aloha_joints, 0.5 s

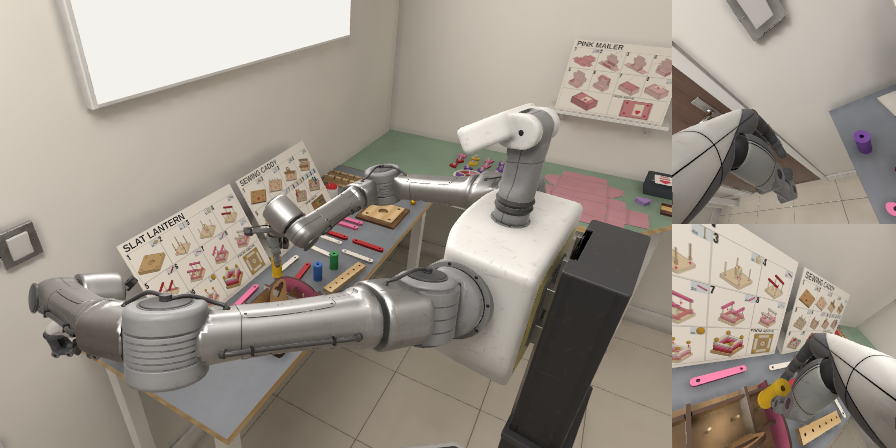R joints 76 19 -74 98 48 -113 126, 641 34 964, -1 0 -100, 76 -65 -1, 12, tips 15 31 134, 16 70 135, 7 49 67, -11 40 67. L joints 81 81 -98 72 -97 41 -137, 703 549 972, 0 0 -100, -90 -43 0, 6, tips 17 -34 123, 18 -67 124, 7 -47 80, -11 -43 71. Torso joints 727. Base. Camera -121 757 1720, 52 -68 -52, -79 -61 2
[1.417, 1.417, -1.706, 1.257, -1.686, 0.715, -2.391, 0.06, 0.017, -0.034, 0.123, 0.018, -0.067, 0.124, 0.007, -0.047, 0.080, -0.011, -0.043, 0.071, 1.330, 0.337, -1.285, 1.706, 0.845, -1.981, 2.200, 0.11, 0.015, 0.031, 0.134, 0.016, 0.070, 0.135, 0.007, 0.049, 0.067, -0.011, 0.040, 0.067, 0.727, 0.000, 0.000, 0.000]

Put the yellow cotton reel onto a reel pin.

[1.419, 1.417, -1.707, 1.260, -1.689, 0.718, -2.387, 0.06, 0.017, -0.034, 0.123, 0.018, -0.066, 0.124, 0.007, -0.047, 0.080, -0.011, -0.043, 0.071, 1.532, 0.200, -1.527, 1.557, 1.061, -1.763, 2.367, 0.00, 0.022, 0.064, 0.121, 0.022, 0.038, 0.121, 0.007, 0.049, 0.068, -0.011, 0.040, 0.067, 0.727, 0.000, 0.000, 0.000]
